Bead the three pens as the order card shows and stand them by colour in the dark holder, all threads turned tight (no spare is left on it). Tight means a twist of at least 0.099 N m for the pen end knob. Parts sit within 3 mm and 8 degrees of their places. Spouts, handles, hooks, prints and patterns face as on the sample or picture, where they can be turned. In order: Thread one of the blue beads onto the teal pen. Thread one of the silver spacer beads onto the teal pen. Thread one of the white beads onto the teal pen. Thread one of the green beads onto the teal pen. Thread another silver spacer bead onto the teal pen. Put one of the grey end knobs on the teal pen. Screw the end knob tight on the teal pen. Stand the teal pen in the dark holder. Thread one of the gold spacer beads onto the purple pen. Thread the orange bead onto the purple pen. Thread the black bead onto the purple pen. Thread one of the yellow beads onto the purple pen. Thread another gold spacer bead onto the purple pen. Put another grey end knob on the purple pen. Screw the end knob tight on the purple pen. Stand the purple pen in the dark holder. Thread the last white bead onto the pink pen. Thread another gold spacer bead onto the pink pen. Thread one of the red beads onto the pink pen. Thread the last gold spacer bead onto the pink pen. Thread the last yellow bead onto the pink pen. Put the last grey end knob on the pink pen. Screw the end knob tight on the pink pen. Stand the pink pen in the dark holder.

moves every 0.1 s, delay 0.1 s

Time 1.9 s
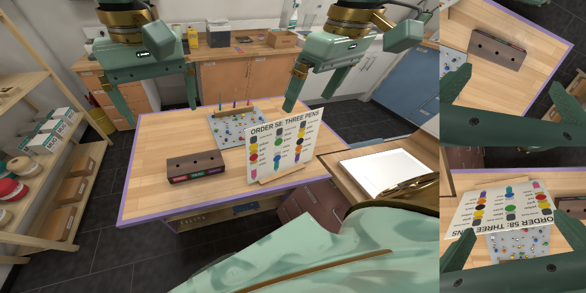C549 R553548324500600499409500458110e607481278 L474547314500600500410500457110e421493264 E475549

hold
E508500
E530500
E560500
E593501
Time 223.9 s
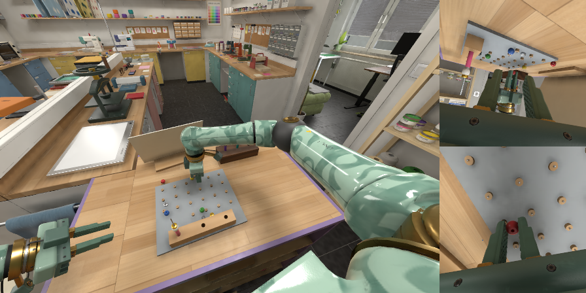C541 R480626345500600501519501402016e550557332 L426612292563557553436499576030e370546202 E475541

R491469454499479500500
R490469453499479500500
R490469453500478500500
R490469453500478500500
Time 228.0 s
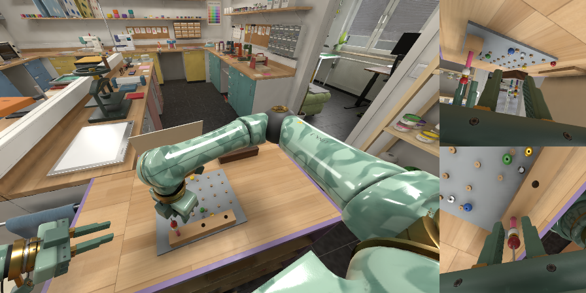C541 R476609300500600499590500456025e540550332 L426612292563557553436499576030e370546202 E475541

R527518516501472500500
R528520516500469500500e534525498
R528521516500468499500e534525496
R527520515501470500500
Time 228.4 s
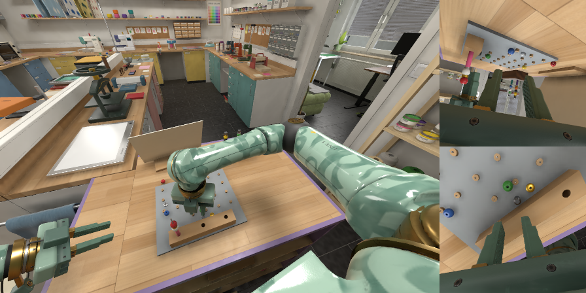C541 R487617307500600499600500497025e553559332 L426612292563557553436499576030e370546202 E475541

R525519513501473500500
R518517509500481500500
R510514505500489500500
R503509502
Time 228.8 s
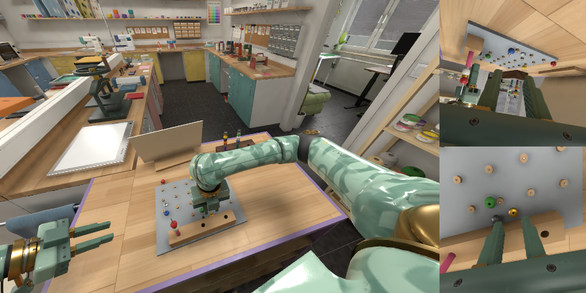C541 R496625312500600499595500531025e565567329 L426612292563557553436499576030e370546202 E475541

R500505500
R500502499500500500500
hold
hold
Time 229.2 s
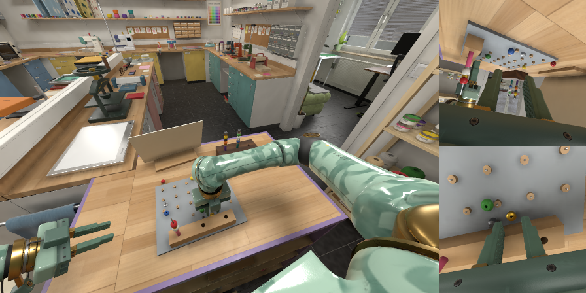C541 R496627312500600500594500534025e567568329 L426612292563557553436499576030e370546202 E475541

R499507500
R499514500
R499517499
R500515499
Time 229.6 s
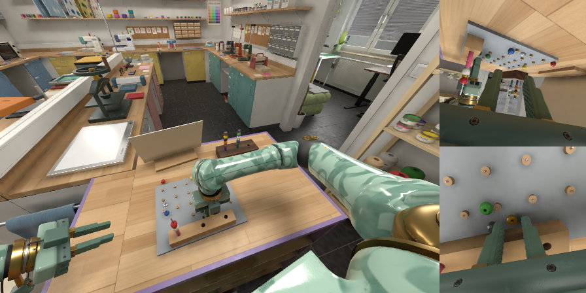C541 R496631312500600500594500534025e567570328 L426612292563557553436499576030e370546202 E475541

R500510500
hold
R500501500
R500500500500500500475
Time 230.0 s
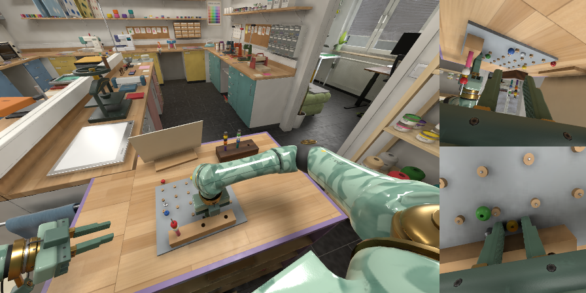C541 R496635312500600500594500534025e566573327 L426612292563557553436499576030e370546202 E475541

hold
hold
hold
R500498499
R499489498
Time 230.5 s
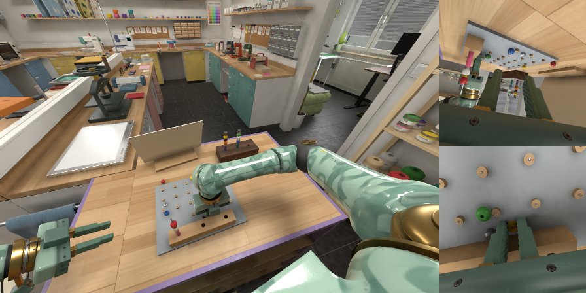C541 R496635312500600499594500534015e566573327 L426612292563557553436499576030e370546202 E475541

R497478497
R489466491
R481458485
R477453482
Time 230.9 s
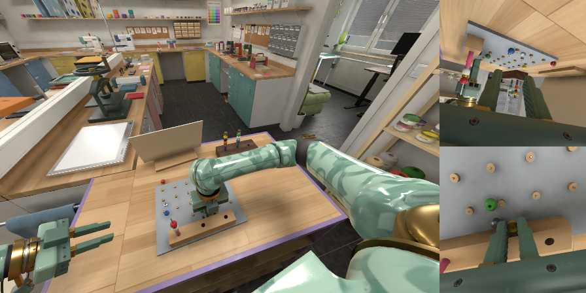C541 R493626310500600500594501533015e564568329 L426612292563557553436499576030e370546202 E475541

R477451481
R478452481
R477453481
R474460479e464470497
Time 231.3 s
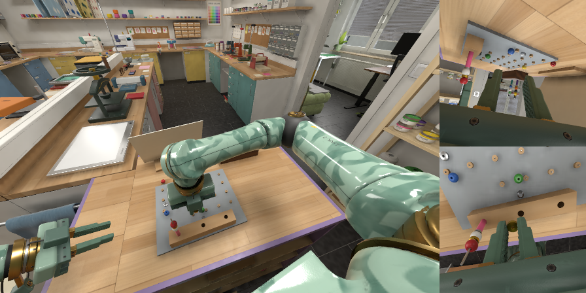C541 R484606303500600500594500533015e549552333 L426612292563557553436499576030e370546202 E475541

R472468477
R477483481
R484495487
R493502494
